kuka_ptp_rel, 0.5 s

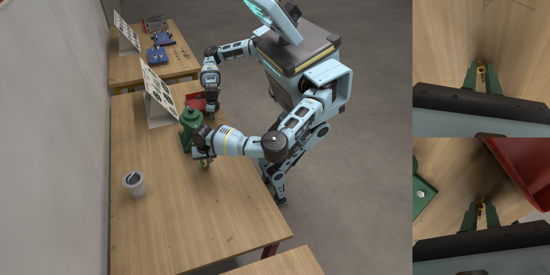R joints 95 37 -91 112 -110 84 106, 428 -140 803, 0 -1 -100, -49 -87 1, 17. L joints 97 32 -85 79 -104 83 127, 569 200 802, -1 0 -100, 98 -17 -1, 17. Torso joints 420. Base. Camera 729 922 1703, -17 -70 -69, -96 28 -5

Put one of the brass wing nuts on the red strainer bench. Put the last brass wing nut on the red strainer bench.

R: PTP_REL {A1 -0.77, A2 -0.35, A3 -0.43, A4 -1.03, A5 -0.87, A6 -0.81, A7 -0.39}
R: GRIP(0.4)
L: PTP_REL {A1 -0.38, A2 -0.36, A3 -0.76, A4 -0.83, A5 -0.14, A6 -1.13, A7 -0.23}
L: GRIP(0.0)
